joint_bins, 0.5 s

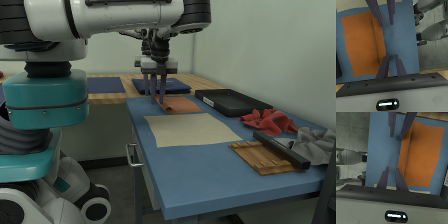R joints 97 6 -98 95 -84 71 2, 388 98 858, 1 20 -98, 100 -5 0, 23. L joints 112 62 -117 118 -76 70 -42, 394 227 858, -1 -21 -98, -100 5 0, 22. Torso joints 289. Base. Camera 163 -715 1087, 30 90 -31, 95 -31 3

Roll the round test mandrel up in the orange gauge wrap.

126 127 129 113 131 130 114 45 123 119 131 112 132 128 120 45 128 128 128 128
